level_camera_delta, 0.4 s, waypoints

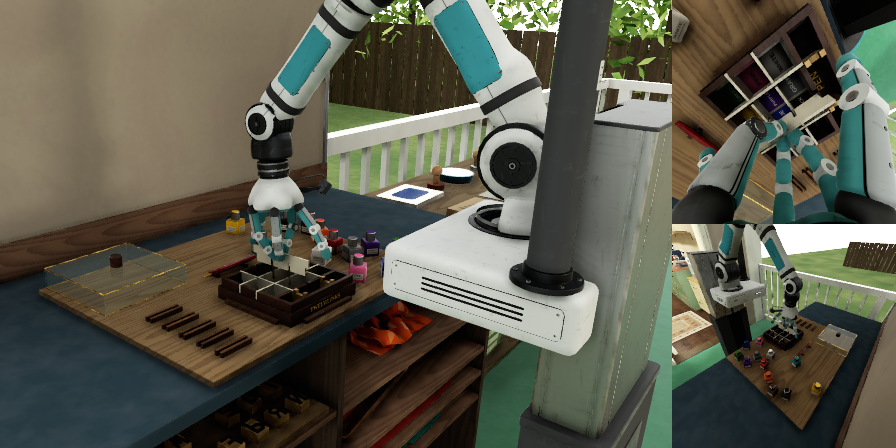R -91 458 1182, 9 99 -7, -59 0 -81, 2, tips 0 -8 146, 90 -29 145, 6 7 148, -6 7 148, -99 -32 141. Base. Camera 560, 1 32 95, 100 -4 0

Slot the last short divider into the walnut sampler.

R503510502500504499498t500509494i500500500m492490493r508491493l498499499 B500500500
